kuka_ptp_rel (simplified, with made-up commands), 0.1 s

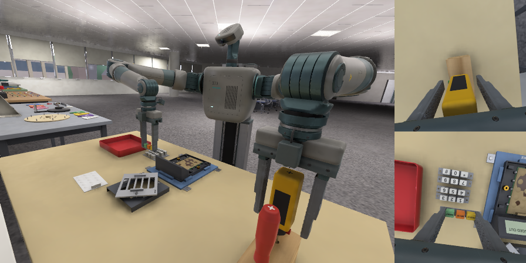R joints 101 45 -108 123 -89 77 -92, 505 -204 74, 0 0 -100, 19 98 1, 67. L joints 99 36 -103 60 100 -87 8, 760 364 131, 0 0 -100, 25 97 0, 77. Torso joints 643. Base. Camera 1104 350 376, -85 -44 -27, -47 88 5

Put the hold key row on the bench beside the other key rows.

R: PTP_REL {A1 -1.26, A2 0.05, A3 -0.74, A4 -0.40, A5 -1.56, A6 -0.95, A7 -0.10}
R: GRIP(57.0)
L: PTP_REL {A1 0.08, A2 -0.03, A3 0.02, A4 -0.12, A5 0.05, A6 -0.12, A7 -0.08}
SET_torso({t1 -1.5})
